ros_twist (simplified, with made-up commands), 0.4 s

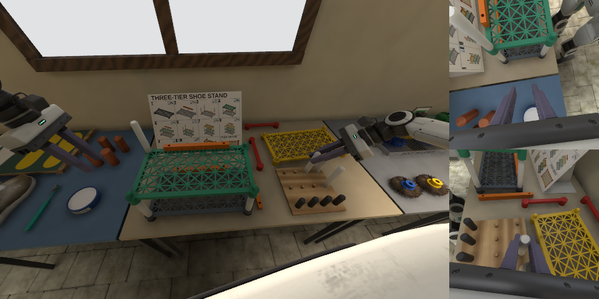R 433 -472 112, 28 58 -77, 91 -42 1, 20. L 529 303 219, -5 -26 -96, -98 20 0, 38. Base. Head -15 47. Camera 147 -20 584, 66 -18 -73, -26 -97 0

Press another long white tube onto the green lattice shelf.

right_twist: {linear: {x: 0.000, y: 0.003, z: 0.079}, angular: {x: 0.00, y: 0.00, z: 0.00}}
right_gripper: {position: 0.000}
left_twist: {linear: {x: 0.000, y: 0.000, z: 0.000}, angular: {x: 0.00, y: 0.00, z: 0.00}}
left_gripper: {position: 0.038}
cmd_vel: {linear: {x: 0.000, y: 0.000}, angular: {z: 0.000}}
head: {pan: 0.00, tilt: 0.00}
